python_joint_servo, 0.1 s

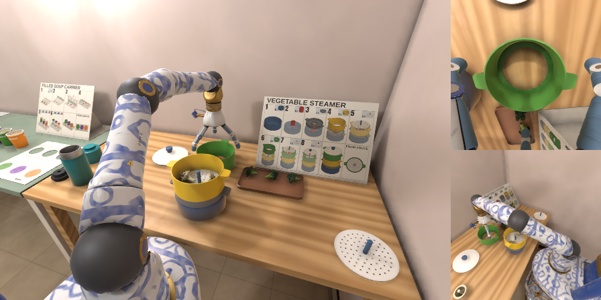R joints -27 55 -49 61 40 80 21, 646 47 107, -1 1 -100, 80 -60 -1, 142, tips 0 -100 135, 87 50 135, -86 50 135. Torso joints 436. Base. Camera -88 -261 540, 81 29 -51, 32 -95 -3
arm.servo_j([-0.473, 0.959, -0.861, 1.059, 0.690, 1.395, 0.375])
arm.gripper.move(0.142)
arm.move_thumb(0.000, -0.100, 0.135)
arm.move_index(0.087, 0.050, 0.135)
arm.move_middle(-0.086, 0.050, 0.135)
torso.move(0.436)
base.move(0.000, 0.000, 0.000)

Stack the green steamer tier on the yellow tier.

arm.servo_j([-0.498, 0.996, -0.876, 1.110, 0.732, 1.338, 0.350])
arm.move_thumb(0.000, -0.096, 0.138)
arm.move_index(0.085, 0.049, 0.137)
arm.move_middle(-0.084, 0.049, 0.137)
